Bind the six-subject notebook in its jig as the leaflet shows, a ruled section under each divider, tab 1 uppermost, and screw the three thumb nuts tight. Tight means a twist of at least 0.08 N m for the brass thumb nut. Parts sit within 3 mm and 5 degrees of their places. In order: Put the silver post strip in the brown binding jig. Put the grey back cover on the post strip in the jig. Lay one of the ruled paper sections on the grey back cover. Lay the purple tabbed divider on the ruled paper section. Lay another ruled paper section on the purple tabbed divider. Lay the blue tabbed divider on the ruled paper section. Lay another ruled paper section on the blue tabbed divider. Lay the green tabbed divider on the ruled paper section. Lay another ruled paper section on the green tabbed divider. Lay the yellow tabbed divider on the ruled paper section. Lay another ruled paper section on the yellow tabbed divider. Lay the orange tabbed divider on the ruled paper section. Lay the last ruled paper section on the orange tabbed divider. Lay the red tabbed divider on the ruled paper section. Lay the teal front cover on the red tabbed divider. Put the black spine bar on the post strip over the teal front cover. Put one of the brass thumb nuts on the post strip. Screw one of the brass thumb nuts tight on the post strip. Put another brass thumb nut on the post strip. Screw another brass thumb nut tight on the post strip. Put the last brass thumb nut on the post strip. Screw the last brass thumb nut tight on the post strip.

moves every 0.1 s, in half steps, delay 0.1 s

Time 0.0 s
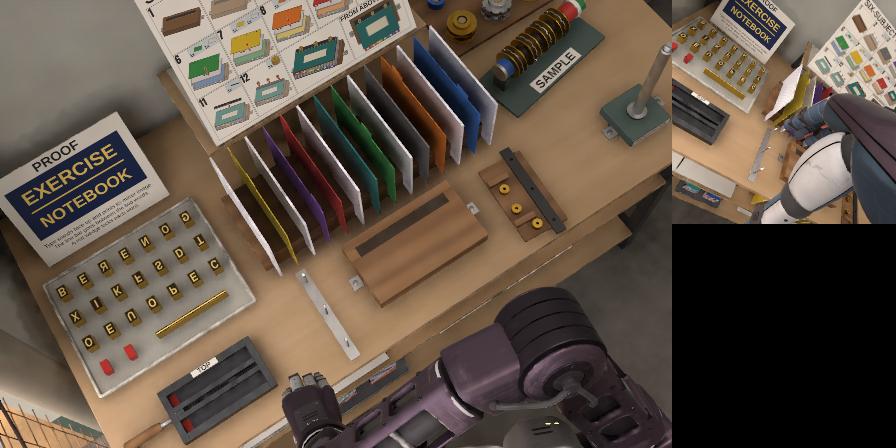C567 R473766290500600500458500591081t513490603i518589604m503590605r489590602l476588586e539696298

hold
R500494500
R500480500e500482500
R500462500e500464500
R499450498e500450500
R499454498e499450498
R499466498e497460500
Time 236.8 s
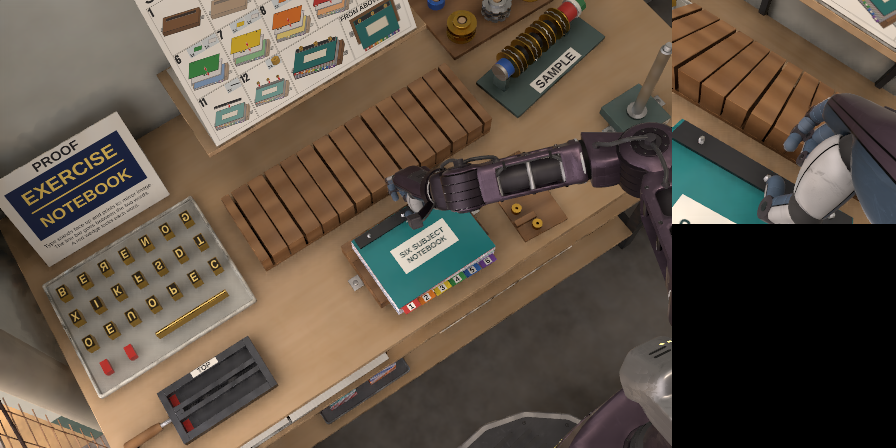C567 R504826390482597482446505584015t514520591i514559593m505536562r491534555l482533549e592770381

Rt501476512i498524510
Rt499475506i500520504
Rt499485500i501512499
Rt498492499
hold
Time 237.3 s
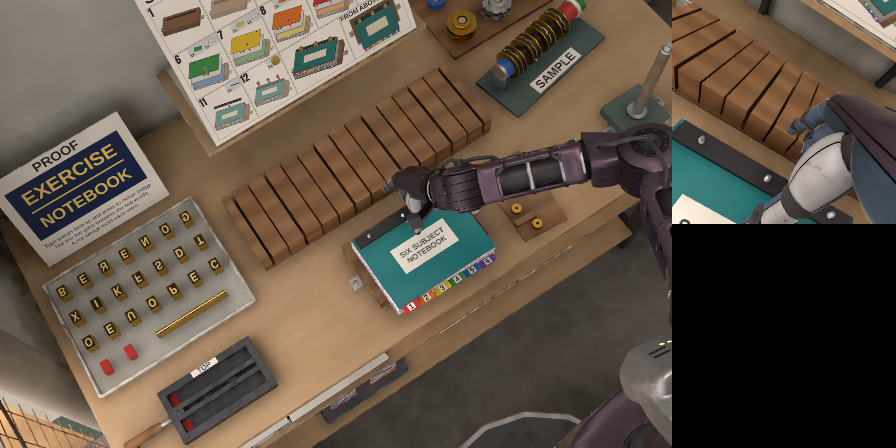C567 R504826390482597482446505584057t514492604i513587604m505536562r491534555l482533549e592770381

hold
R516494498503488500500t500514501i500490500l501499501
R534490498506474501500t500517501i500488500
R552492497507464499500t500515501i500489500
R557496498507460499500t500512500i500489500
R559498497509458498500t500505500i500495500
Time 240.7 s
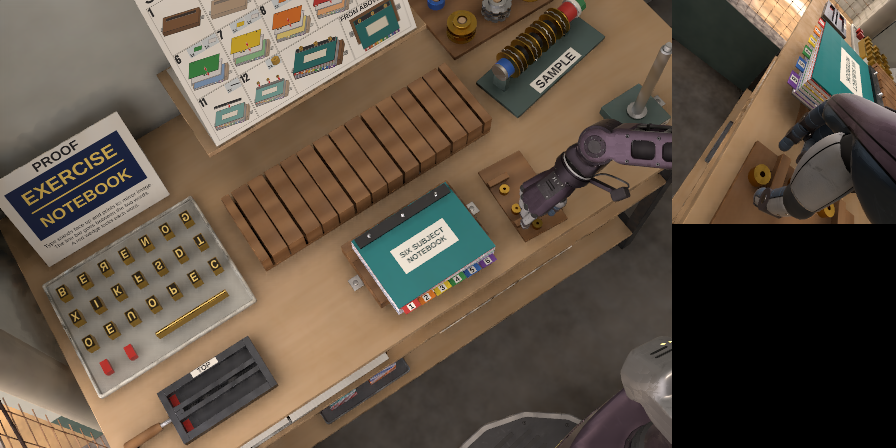C567 R564841390499600500411499455024t513514605i513565605m505536563r491534556l482533550e633766373

R499530498i500495500
R499528498500500497500
R499518498t500507499i500492499m500500498r500500498l500500498
R499508498t500502500i500497500m500501500r500500499l501500500
Rt500506499i500493499m500500499r500500499l500500499
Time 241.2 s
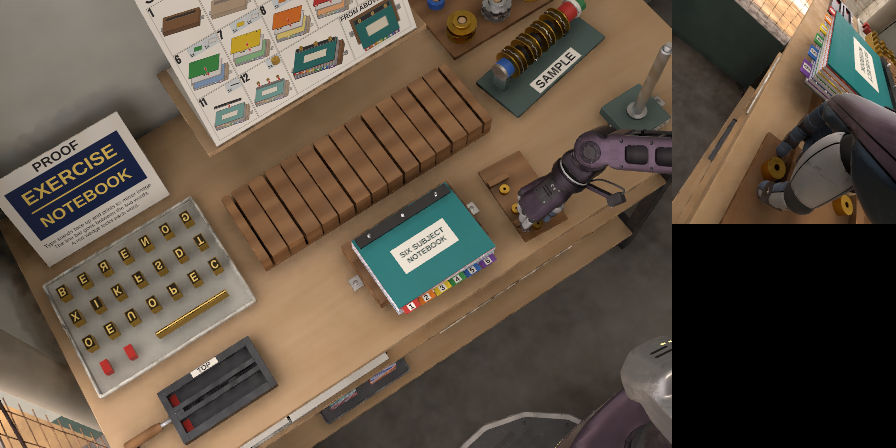C567 R564847390500600500411500455015t513520604i513559605m505536562r491534555l482533550e631768373

Rt499498500i499502500m500500501r500500501l500500501
Ri499503500
Rt500503500i500497500
Rt500504500
hold
Rt500504500i500495500
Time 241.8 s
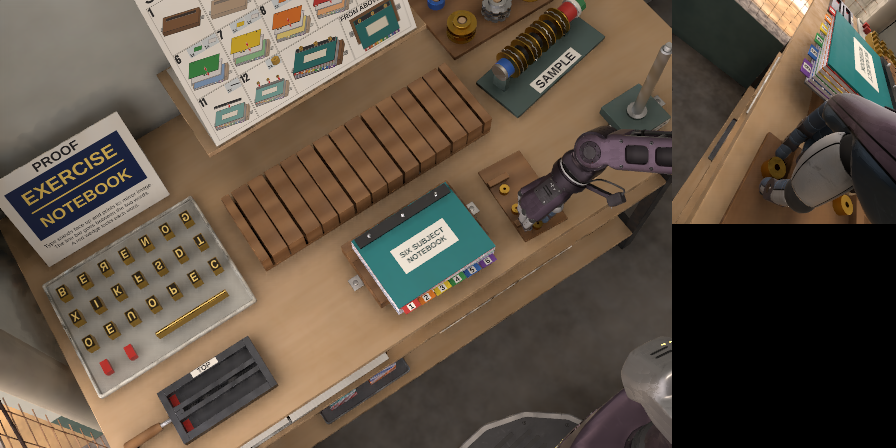C567 R564847390500600500411500455010t513523604i513556605m505536562r491534555l482533550e631768374

hold
Rt500499500i500498500
Rt501503499i501495498l501500499
Rt501508498i502491497m500500498r500500498l501500498
Rt501512496i502489496m500500497
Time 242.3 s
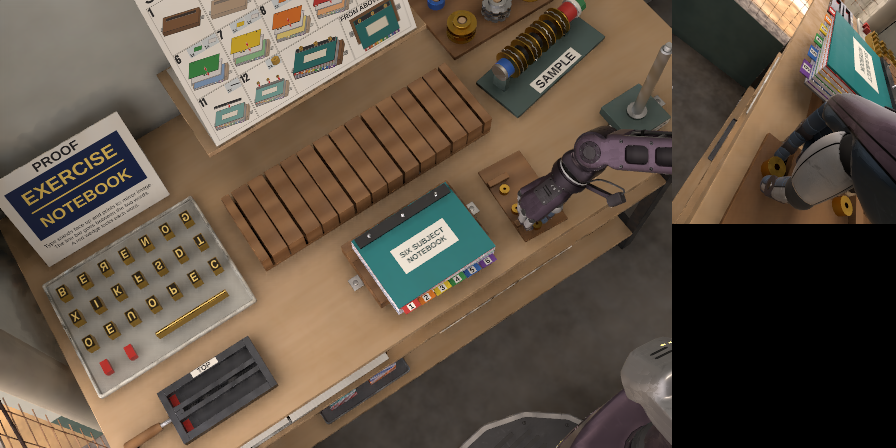C567 R564847390500600500411500455007t513525604i513553606m505536562r491534555l482533550e631768374

Rr500500497l501500498
Rt501512497m500500497l501500498
Rt501511497r500500498
Rm500500497r500500498l500500498
Rr500500498l500500498
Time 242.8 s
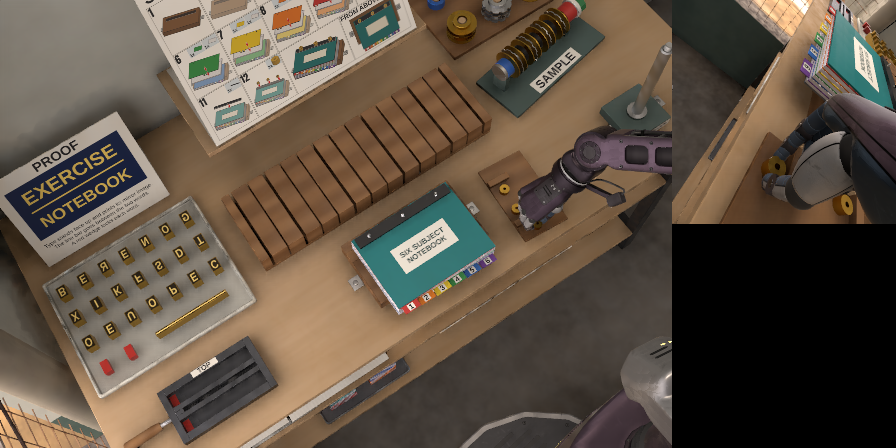C567 R564847390500600500411500455005t512527604i513551605m505537558r492534552l483533547e631768374

hold
R499496498t502511497m500500498r500500498l500500498
R499474498
R499448498e514472499
R496414498m500500498r500501498l500501499e525456496
R486396496
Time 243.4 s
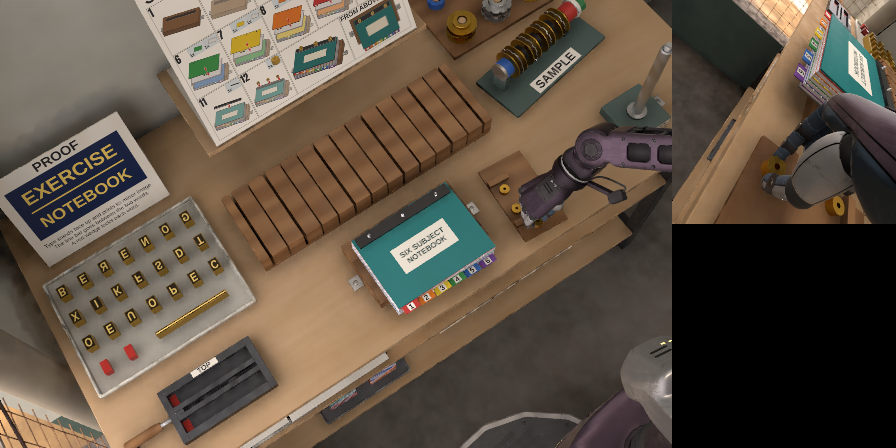C567 R564843390501600500411500455005t513527604i513551605m505537555r492533549l482533544e632766373

R454404493500502500500
R420430489m500501499r500501499l500501499
R389462486500504500500
R378482485
R375494484498504501500
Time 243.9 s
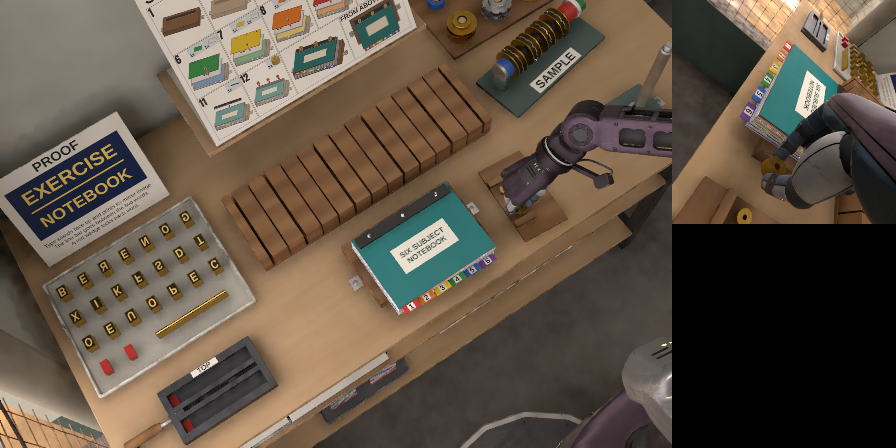C567 R552824389501600500410501456005t513527604i513551605m505537553r492535547l482535543e629761376

R375496484498504501500r499501500e400506526
R375496484e394500521
R375494481501504502500e389502514
R375496481e390504506
R377496483501504502500e388510497
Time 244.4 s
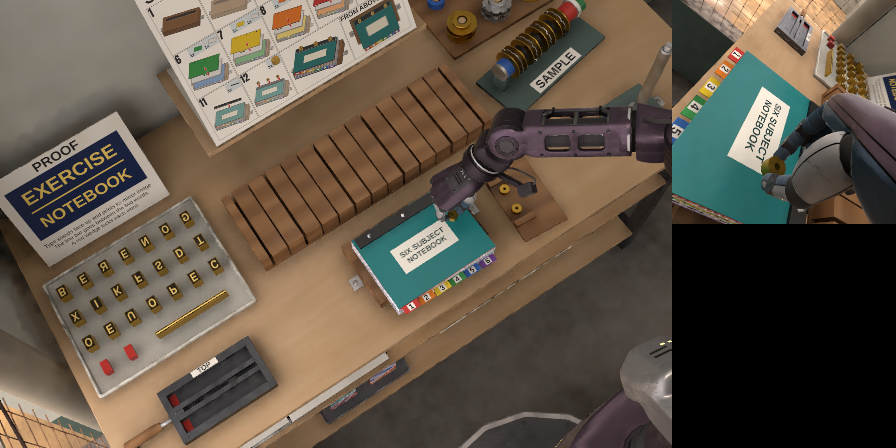C567 R522824385500600499409500458005t513527604i513551605m505538553r491536547l482535543e604762382

R375496484503504500500e382508489
R382496484e388508481
R402498483501504502500e407508479
R429500482e437506481
R460502488501502502500
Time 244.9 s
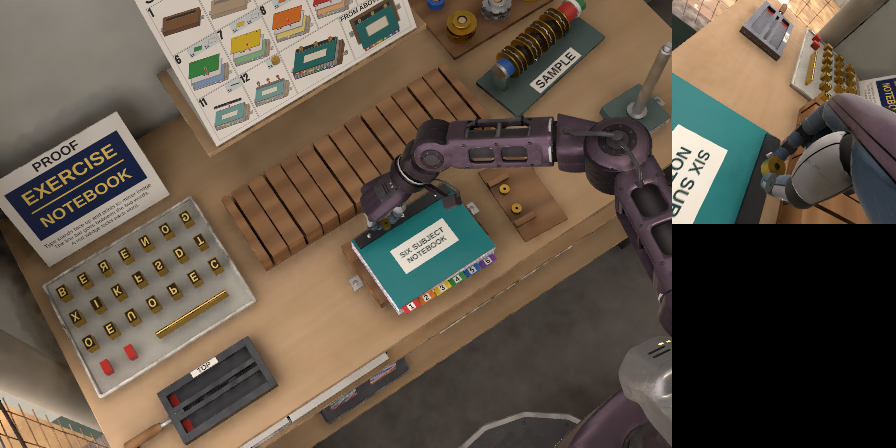C567 R495823382501600499408500461005t513527604i513551605m505538553r491536547l482535543e578764379

R482500494
R495500497
hold
hold
hold
hold
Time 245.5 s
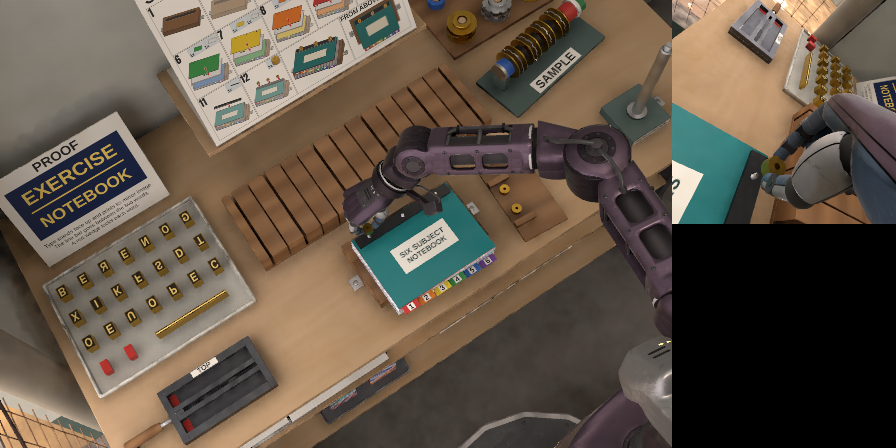C567 R489823381500600500408500461005t513527604i513551605m505538553r491536547l482535543e573764378

hold
hold
R502498496
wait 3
R499512498502500499500
R499524498
R498528497t503511496i501490497
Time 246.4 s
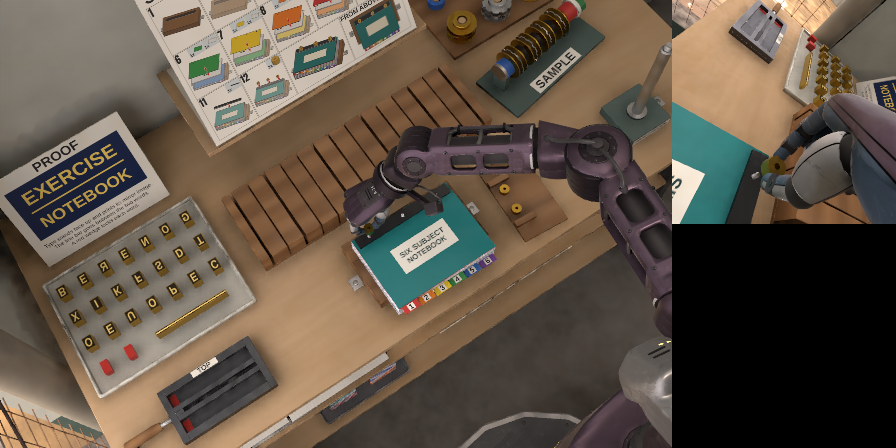C567 R490824381500600500408500462005t513527604i513551605m505538553r491536547l482535543e573765378

R499522498
R499516496
R500512497
R499506498
Rt500510497
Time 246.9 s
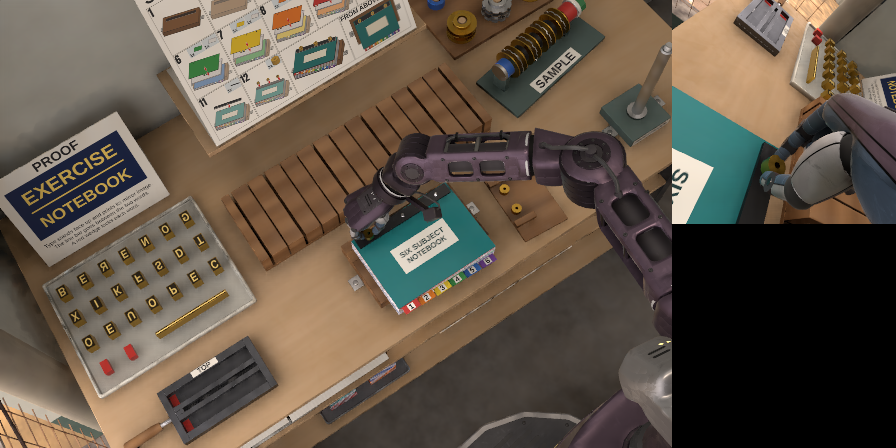C567 R490829380501600500408501462005t514527604i513552605m505538553r491536547l482535543e572768377

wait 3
R500500497t501511497i502489497
Rt500500499i500500499m500500501r500500501l500500501
Rt500495500i500505500m500500502r500499502l500499502
Rt497496500i502504500m500500503
Rt492498500i507502500r500500502
Rt489502500i511498500m500500502r500500502l501500501
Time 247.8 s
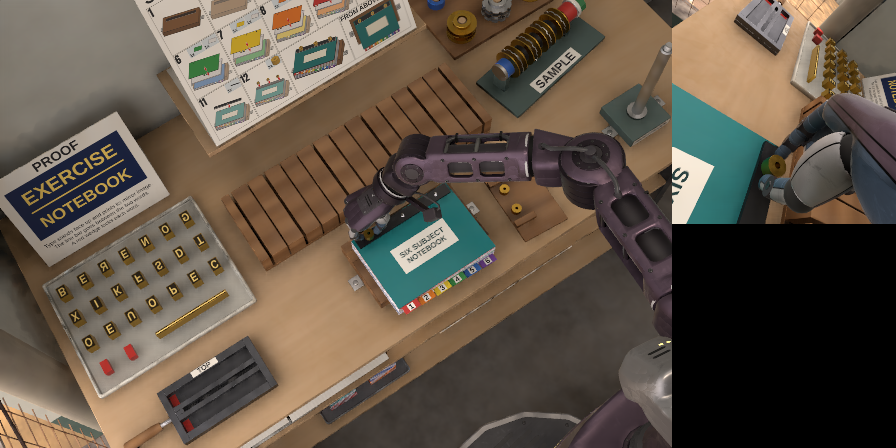C567 R489830381500600500408501462010t514524604i513555605m505538555r491535549l481534544e572768377

Rt489505500i510496500l501500501
Rt496507500i505494500m500500501
Rt503510499i498490498m500500501r500500501l500500501
Rt509513498i494487496
Rt511509499m500500501
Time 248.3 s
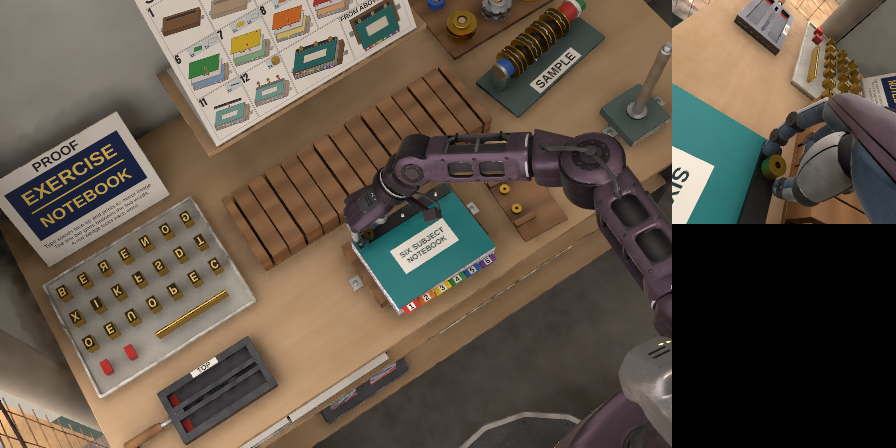C567 R489830381500600500408501462003t502528604i525551605m505538557r491535551l482534545e572768377

Ri495490497
Rt509508498r500500501
Rt509509497i495490496
Rt510510496i495489495m500500501l501500501
hold
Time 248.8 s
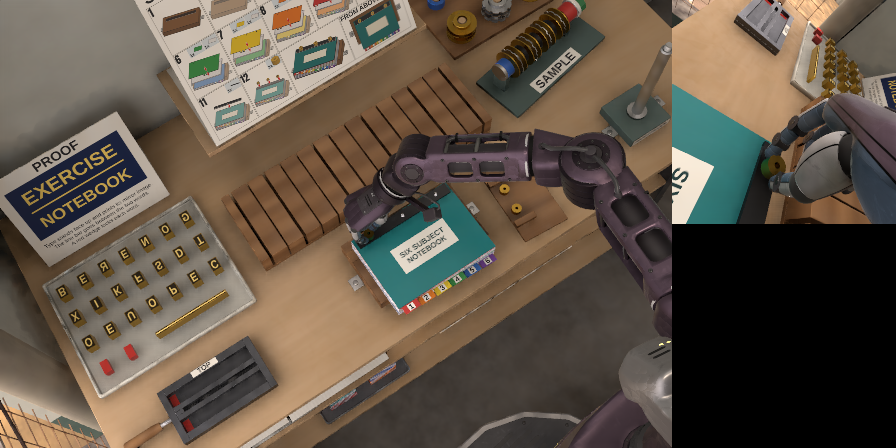C567 R489829381500600500408501462001t507530604i521549606m505538558r491535552l482534546e572768377

Rt510512495i497488495
Ri497487495
Rt508514495
Rt504500500i497500500
Rt503498499i500503500
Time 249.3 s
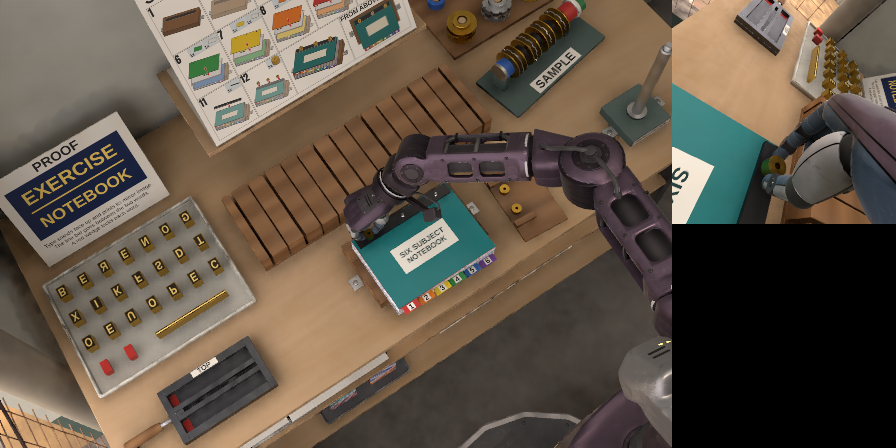C567 R489830381500600500408501461005t513527604i513551605m505538558r491535552l482534547e572768377

Rt502496500i499505500
Rt500497499i500504499
Rt495498500i505502500
Rt490501500i510499500
Rt488504500i512495500
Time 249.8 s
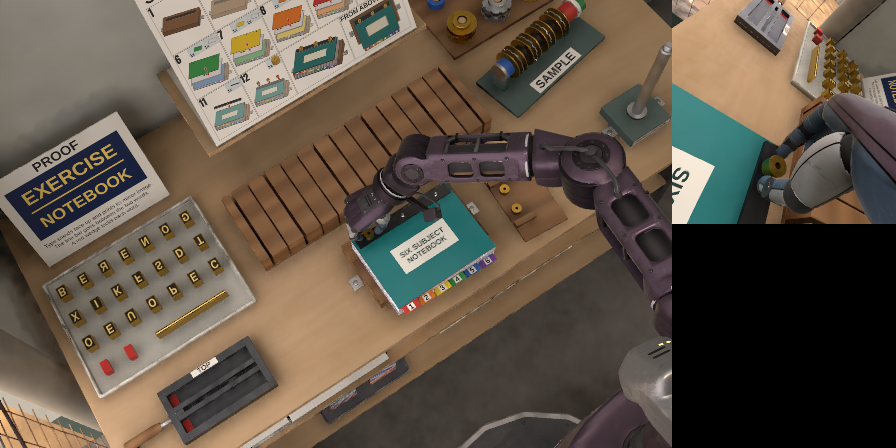C567 R490830380500600500408501462011t514523604i514556605m505538559r491535552l482534547e572768377

Rt492506500i508494500
Rt499509500i501491499
Rt507512498i495488497
Rt509513497i493487495
Rt510508498i494490496
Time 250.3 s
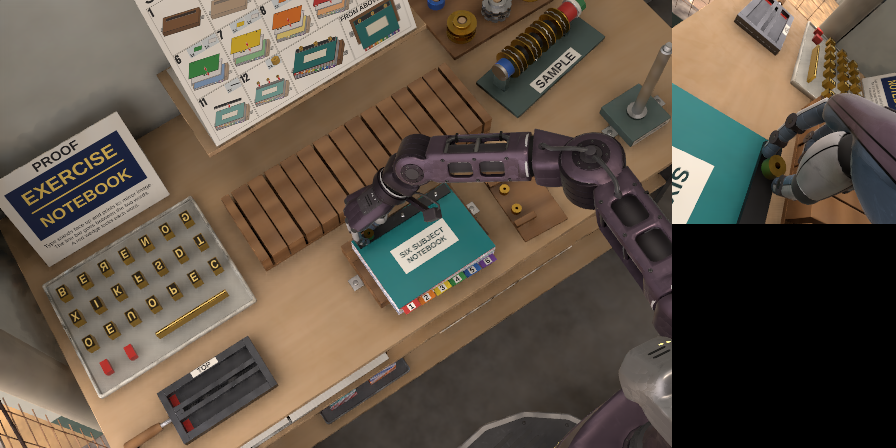C567 R489830381500600500408501462000t504530604i524548605m505538559r491535552l482534547e572768377

Rt510508498
Rt510509497i496490496
Rt510510497
Rt510511496i496489495
hold
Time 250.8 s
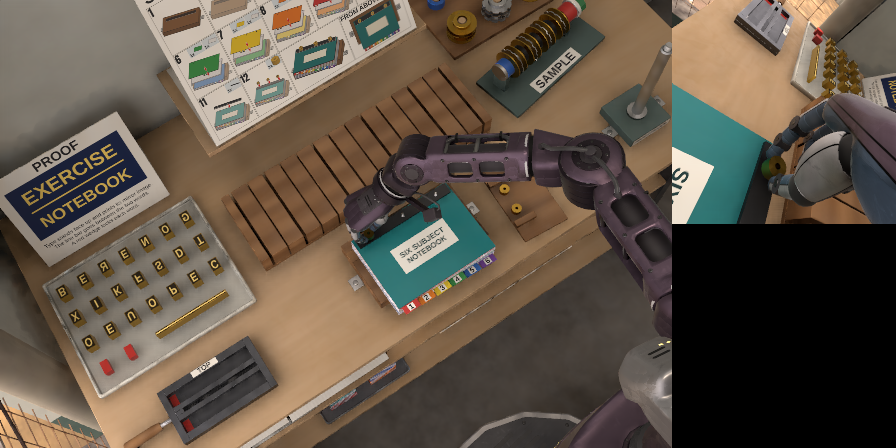C567 R489830380500600500408501461002t507529604i520550605m505538559r491535552l482534547e572768377

Rt510513495i497488495
hold
Ri499487496
Rt504499500i497501500
Rt503496500i498504500
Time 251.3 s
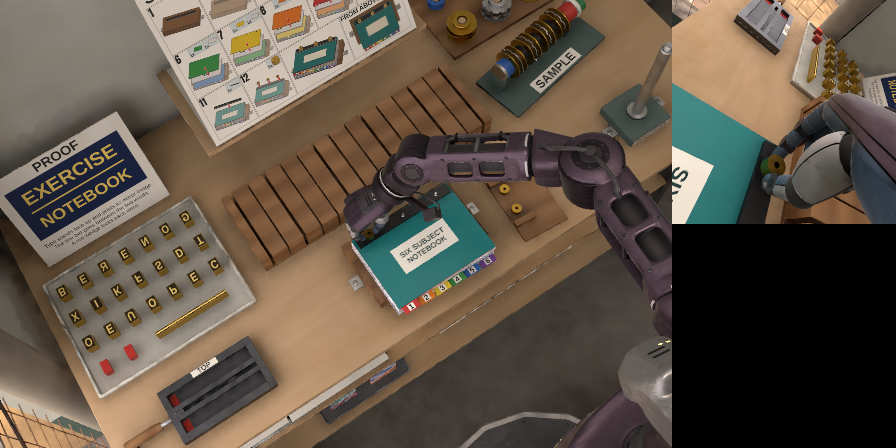C567 R489830381500600500408501462005t512527604i515551605m505538559r491535552l482534547e572768377

Rt502496500i499505500
Rt498497500i503503500
Rt491500500i508500500
Rt487503500i511497500
Rt489505500i510495500
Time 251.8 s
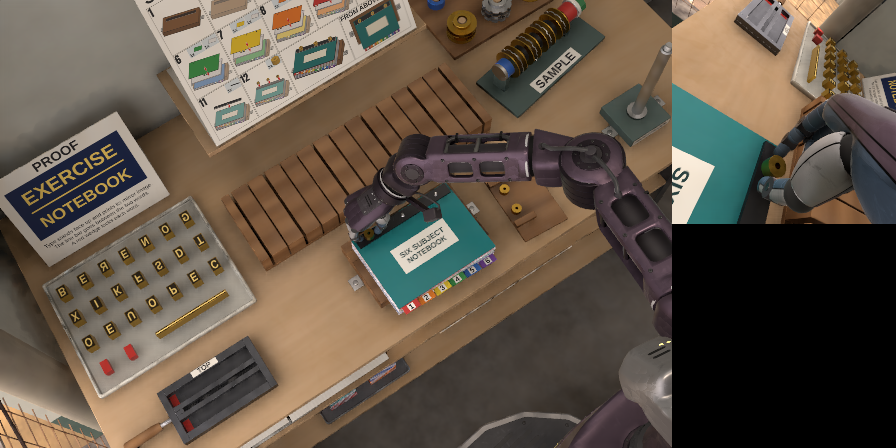C567 R490830381500600500408501462011t512523604i516556606m505538559r491535552l482534547e572768377

Rt496508499i503493499
Rt504511498i497489497
Rt509513497i494487496
Rt511509499
hold
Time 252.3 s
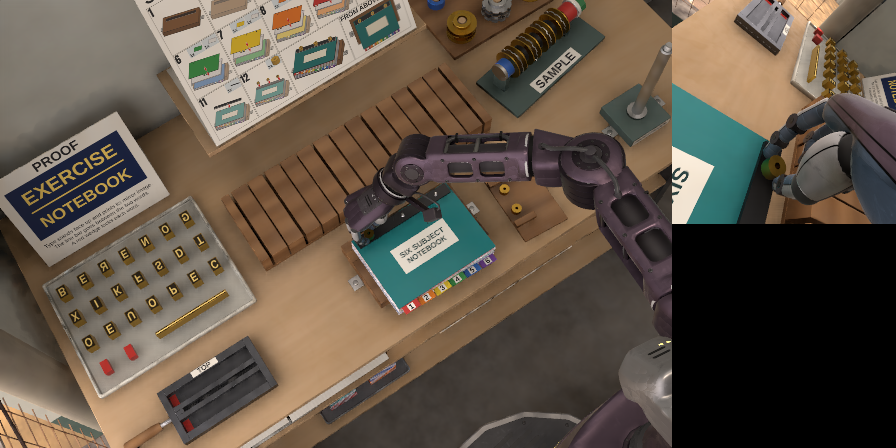C567 R489830381500600500408501462000t504531603i523549605m505538559r491535552l482534547e572768377

Rt510508498i495490496
Rt510509497
Rt511509496i495489495
Rt511511496i496488495
R500500497t510512495i496488495
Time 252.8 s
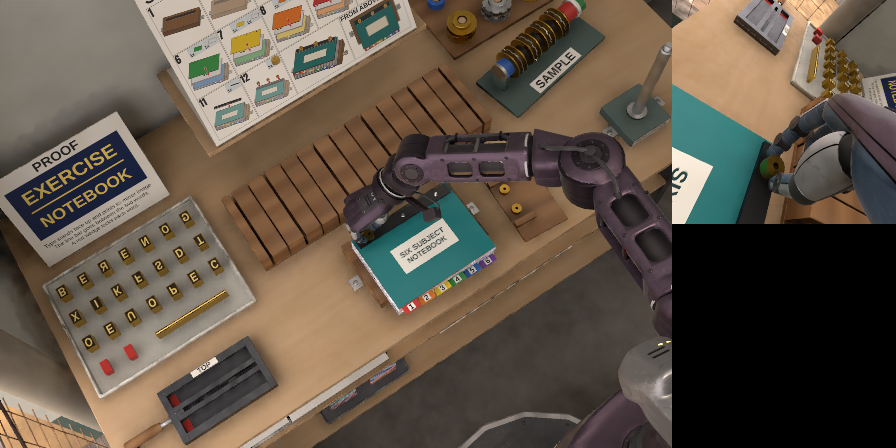C567 R489829381500600500408501461001t506530604i520550606m505538559r491535552l482534547e572768377

hold
Rt508513495
Rt504499500i498501500
Rt504496500i499504500
Rt503495500i499505500
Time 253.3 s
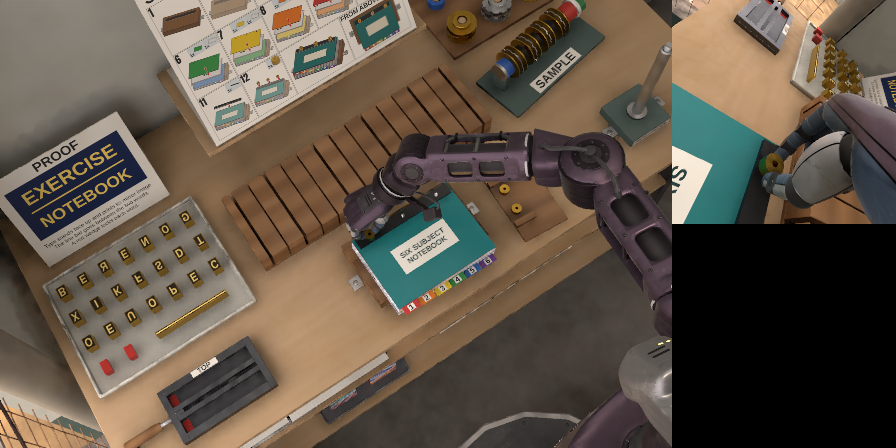C567 R489830381500600500408501462004t513527604i513551605m505538559r491535552l482534547e572768377

Rt500496500i501504500
Rt494499500i506502500
Rt488502500i510498500
Rt488505500i511495500
Rt493507500i506494500
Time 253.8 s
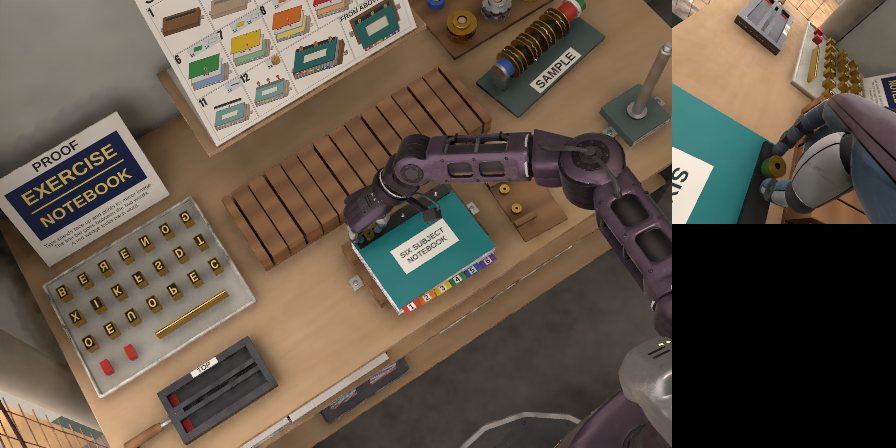C567 R489830380500600500408501462011t509523604i518556605m505538559r491535552l482534547e572768377

Rt501510499i499491498
Rt508513498i495488497
Rt509513497i494487496
Rt510508498i495490497
Rt511508498
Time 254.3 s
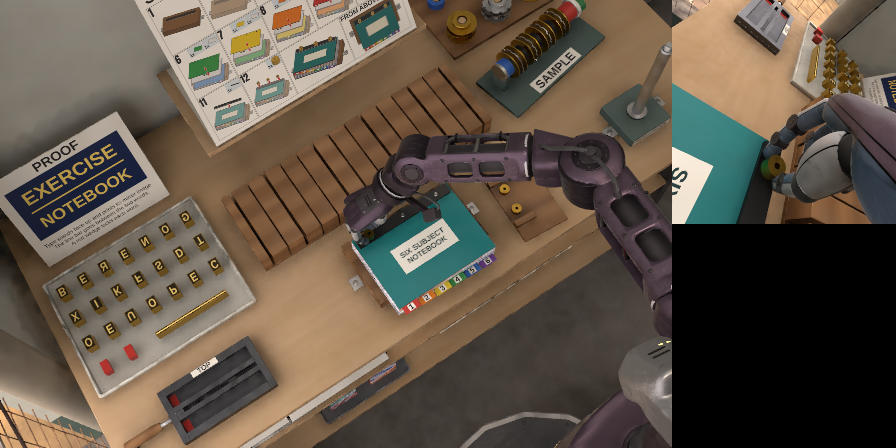C567 R489830381500600500408501462000t504531604i522548605m505538559r491535552l482534547e572768377

Rt511508497i496490495
hold
Rt510511496i496489495
Ri496488495
Rt509512495
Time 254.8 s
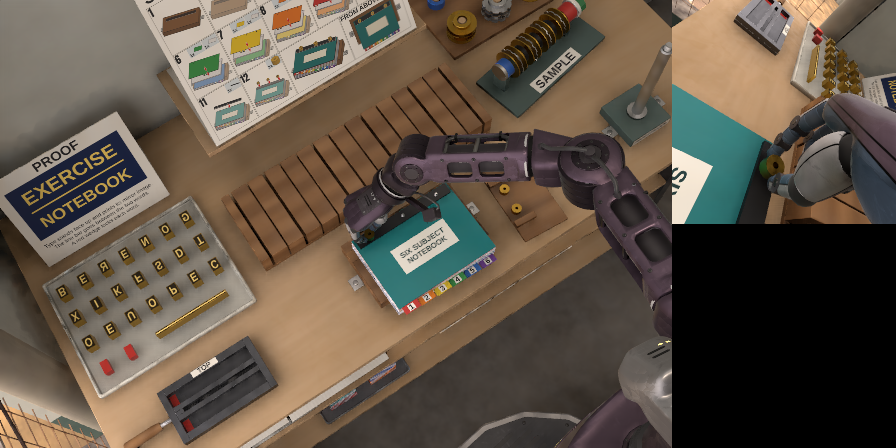C567 R489830381500600500408501461002t508529604i519550605m505538559r491535552l482534547e572768377

Rt509513495
Ri500488496
Rt504498500i498503500
Rt504495500i498506500
Rt502495500
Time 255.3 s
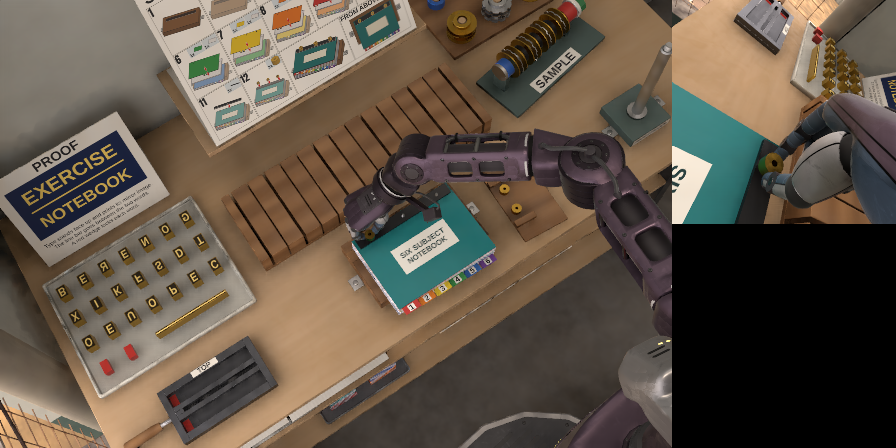C567 R489830381500600500408501462004t513527604i514551605m505538559r491535552l482534547e572768377

Rt497497500i504503500
Rt490501500i509499500
Rt487504500i511496500
Rt490506500i508495500
Rt498508499i502493499
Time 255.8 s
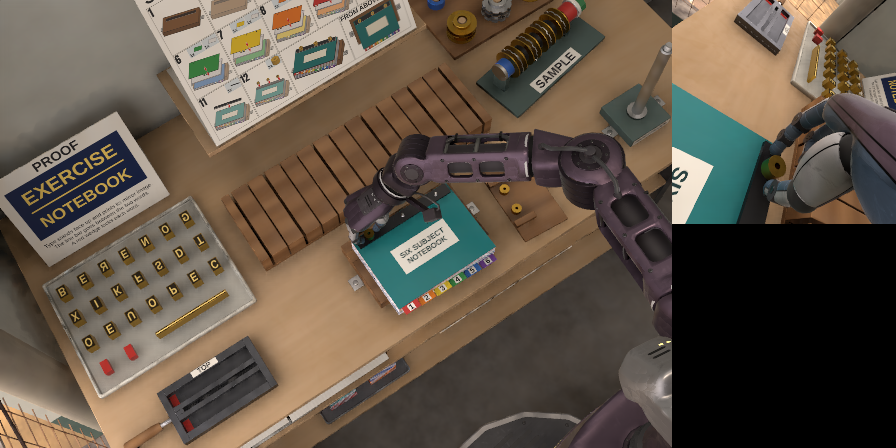C567 R489830381500600500408501462009t506524604i521554605m505538559r491535552l482534547e572768377

Rt506511498i497489497
Rt510513497i494486496
Rt511508499i495490497
Ri495490497
Rt510508498i495490496
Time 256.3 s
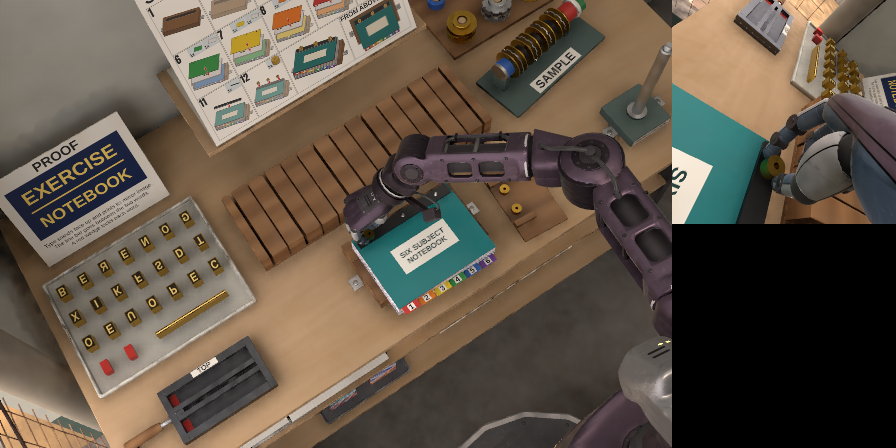C567 R489830381500600500408501462000t505531604i523548605m505538559r491535552l482534547e572768377

Rt510509497
Rt510510496i495489495
hold
Rt509512495i496488495
Rt509513495
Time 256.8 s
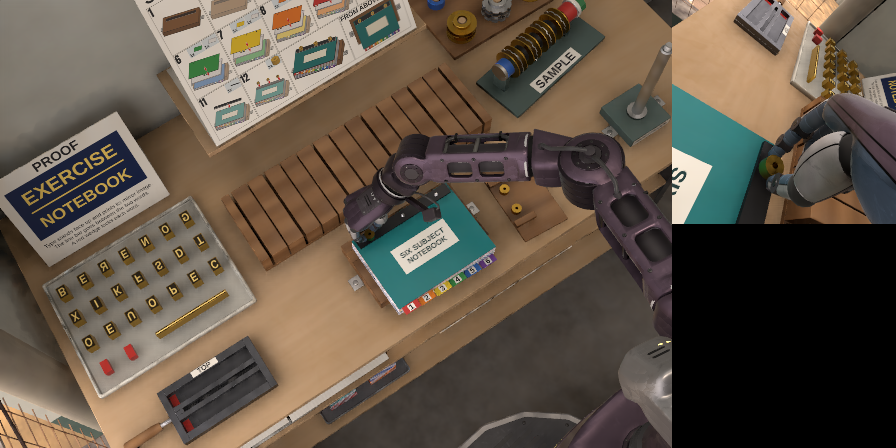C567 R489830381500600500408501461002t508529604i518550606m505538559r491535552l482534547e572768377

hold
Rt504499500i499502500
Rt502496500i499505500
Rt502495500i499506500
Rt499497500i502504500
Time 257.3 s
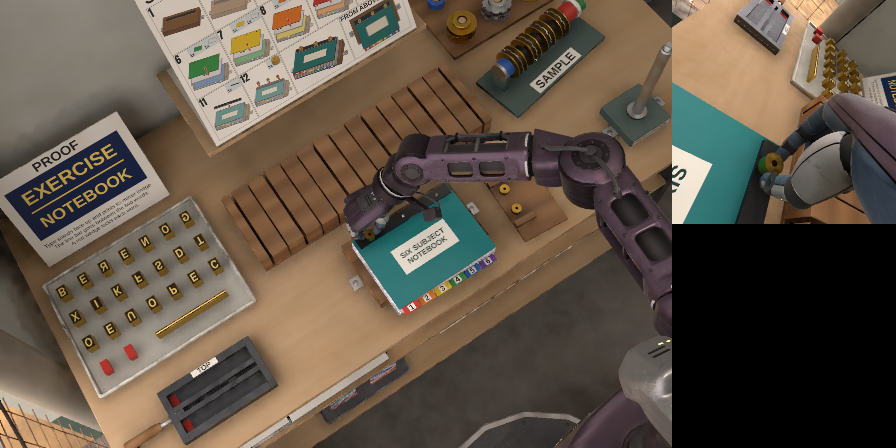C567 R489830381500600500408501462005t514526604i513552605m505538559r491535552l482534547e572768377

Rt493499500i507501500
Rt488503500i511497500
Rt488505500i511495500
Rt494507499i505493499
Rt503510499i498490498
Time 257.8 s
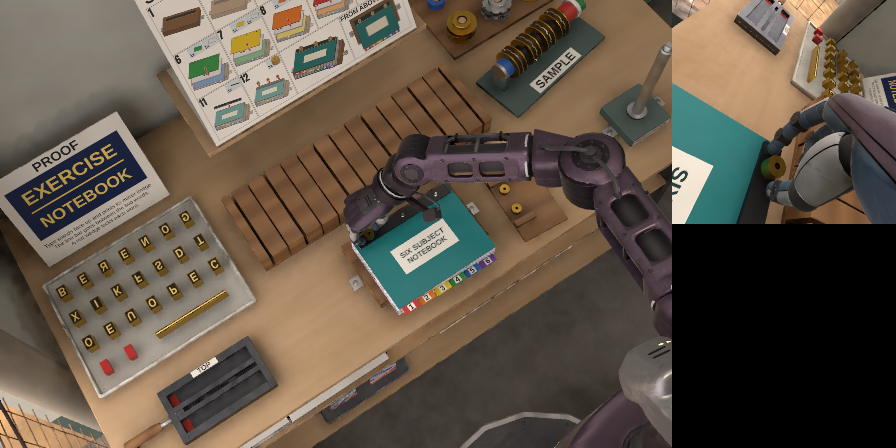C567 R489830381500600500408501462008t504525604i523554605m505538559r491535552l482534547e572768377

Rt509513498i494487497
Rt511509499i494490497
hold
Rt510508498
Rt510510497i496490496
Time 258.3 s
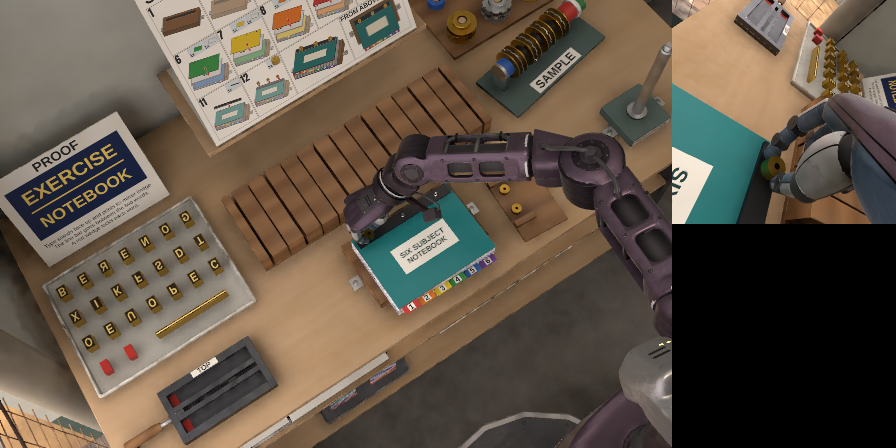C567 R489829380500600500408501461001t506530604i521549605m505538559r491535552l482534547e572768377

Rt510511496i496489495
Ri496489495
Rt509513495
Ri497488495
Ri498487495
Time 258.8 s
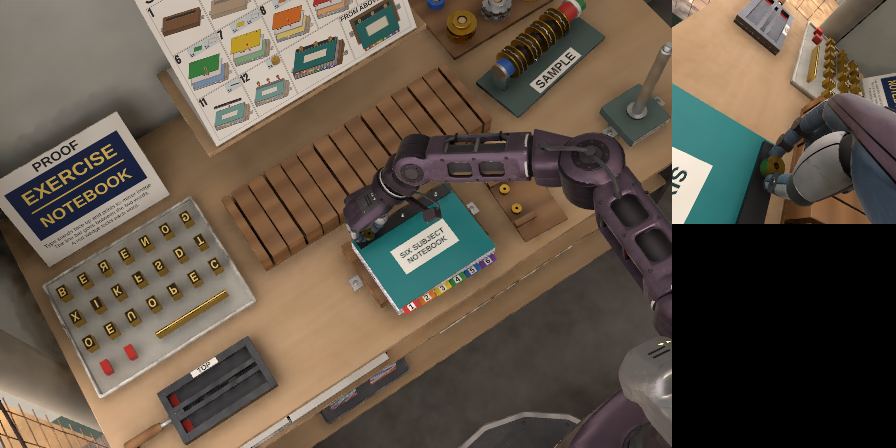C567 R489830381500600500408501461004t510528605i518551605m505538559r491535552l482534547e572768377

Rt503500499i497500500
Rt502498499i499503500
Rt502496499i499505500
Rt500497500i500504500
Rt495498500i505502500
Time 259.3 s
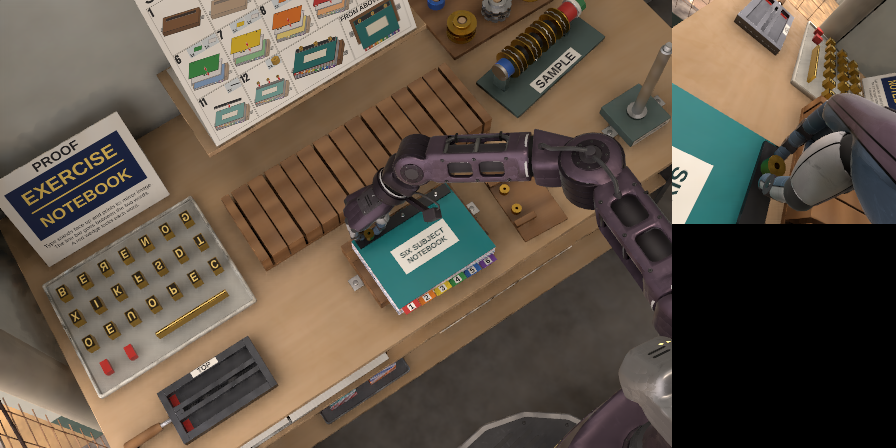C567 R489830381500600500408501461008t515525604i513554605m505538559r491535552l482534547e572768377

Rt489501500i510499500
Rt487504500i511496500
Rt491506500i507494500
Rt500509499i501492498
Rt507512498i495488497
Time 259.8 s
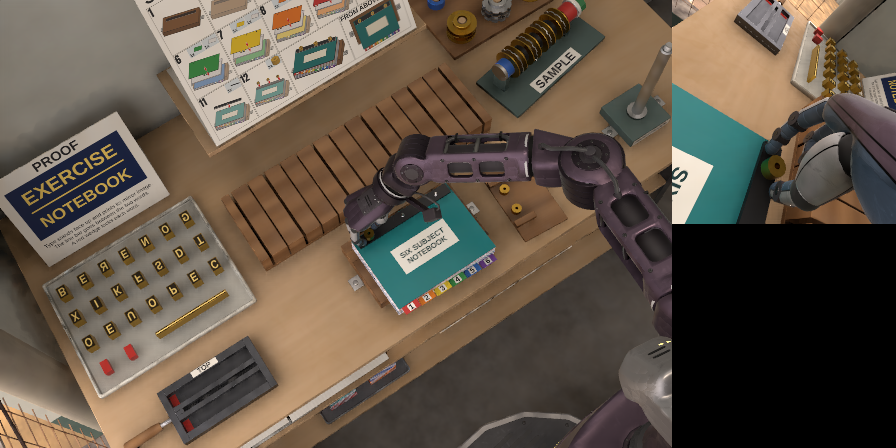C567 R489830381500600500408501462008t504525604i523554606m505538559r491535552l482534547e572768377

Rt510513498i494487496
Rt510508499i495491497
Rt510508498
Ri496491496
Rt510510496
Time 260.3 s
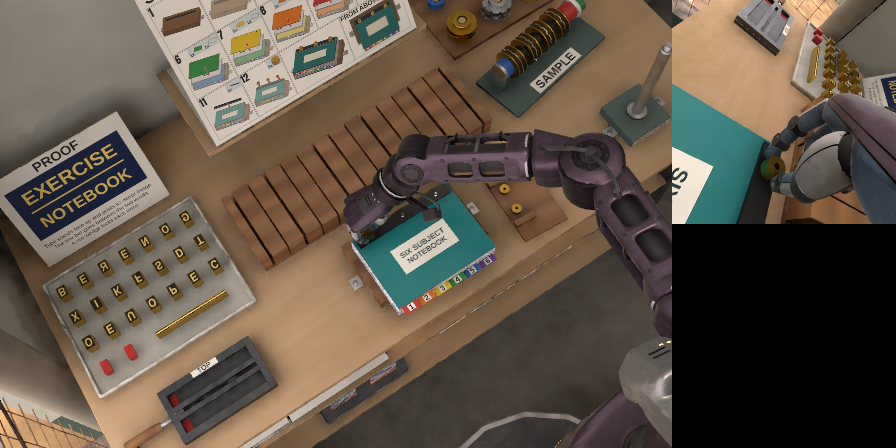C567 R489829380500600500408501462001t506530604i521549605m505538559r491535552l482534547e572768377

R500500497t510511496i496489495
Rt510512495i496489495
hold
hold
Rt507514495i500487496
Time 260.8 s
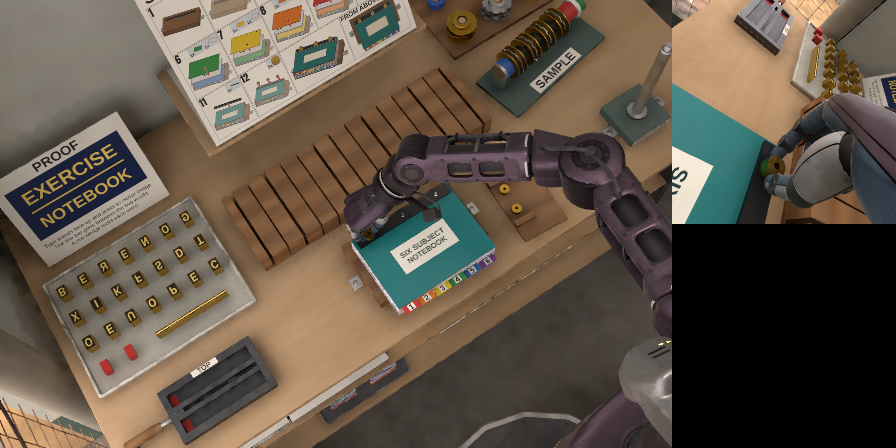C567 R489830381500600500408501461004t511527604i516551605m505538559r491535552l482534547e572768377

Rt504499500i498502500
Rt503496500i497505500
Rt502496500i498505500
Rt497497500i502503500
Rt491500500i508500500
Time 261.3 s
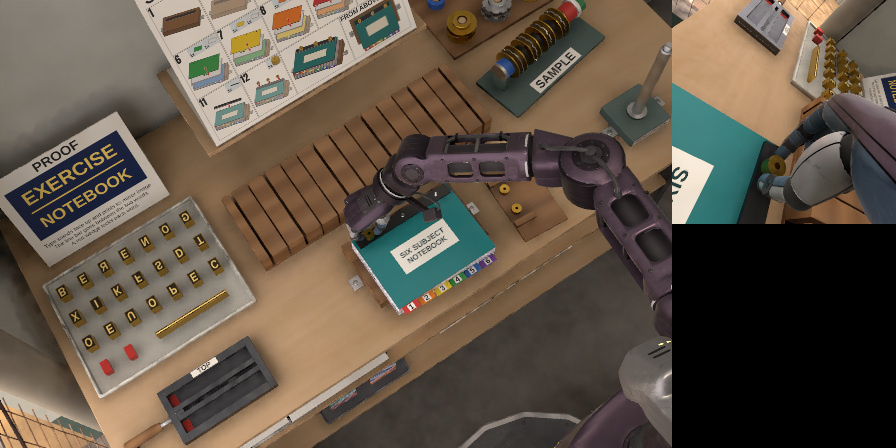C567 R489830380500600500408501462010t515524604i513555605m505538559r491535552l482534547e572768377

Rt487503500i511497500
Rt489505500i510495500
Rt497507499i504493499
Rt505511499i498489498
Rt510513497i494487496
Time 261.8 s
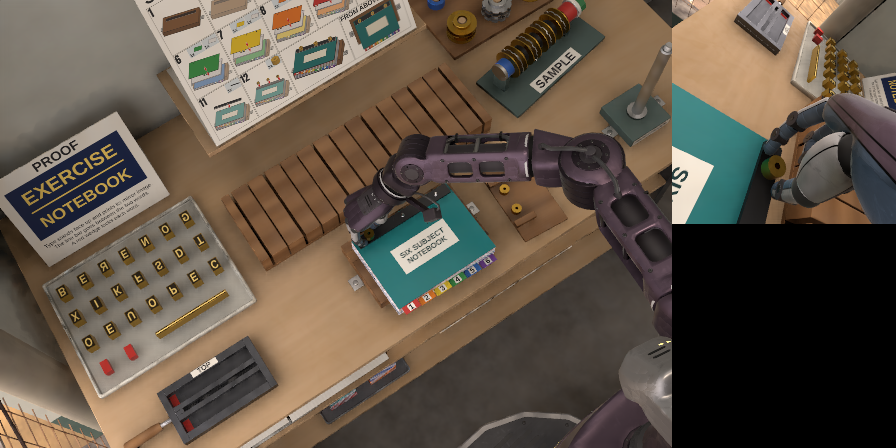C567 R489830380500600500408501462006t502526604i525552605m505538559r491535552l482534547e572768377

Rt510509499
Rt510508498
Ri495491496
Rt510509497
Rt510510496i495490495
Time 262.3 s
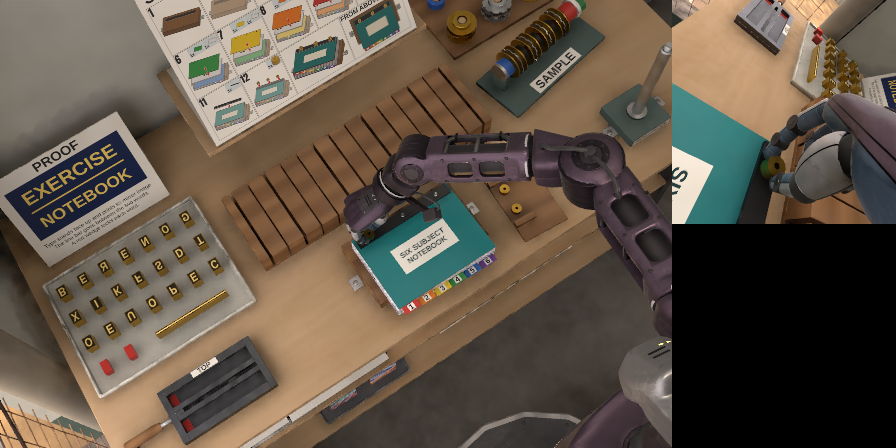C567 R489830381500600500408501462000t506530604i522548605m505538559r491535552l482534547e572768377

Ri496489495
Rt509512495i496489495
Rt509513495
Rt508514495
Rt504500499i498501500
